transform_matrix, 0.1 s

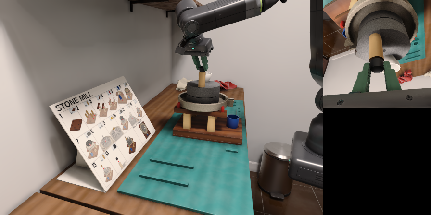R 531 72 1117, -5 -54 -84, 100 -10 0, 23. Camera 206 862 1258, 52 -78 -35, -84 -55 -2
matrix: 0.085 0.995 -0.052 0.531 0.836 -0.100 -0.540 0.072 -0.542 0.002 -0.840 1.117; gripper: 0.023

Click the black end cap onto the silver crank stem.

matrix: 0.085 0.995 -0.053 0.531 0.837 -0.100 -0.537 0.071 -0.540 0.002 -0.842 1.131; gripper: 0.000
